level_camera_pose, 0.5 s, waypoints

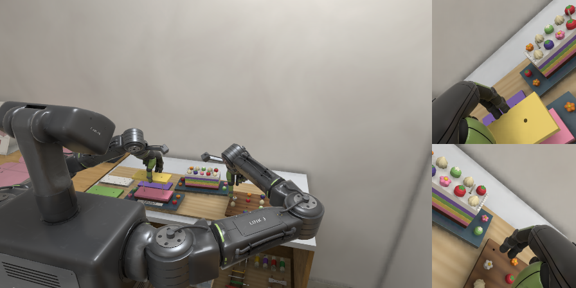R 72 583 862, 0 100 0, 24 0 97, 69, tips 15 4 125, 24 89 125, 6 89 126, -10 40 66, -21 39 60. L -241 550 903, -4 100 1, -24 0 -97, 52, tips 15 -12 124, 23 -79 125, 6 -79 126, -10 -43 56, -22 -42 51. Base. Camera 1536, 0 42 91, 100 -1 0
R518646465500600500524500597069t500500500i500500500m500500500r500500500l500500500 L440638476496600501476500403052t500500500i500500500m500500500r500500500l500500500 B500500500

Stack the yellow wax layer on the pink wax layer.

Rm500501500r500500499l500501500 L440639476496600501476500403038t502473495i499513498m500515497
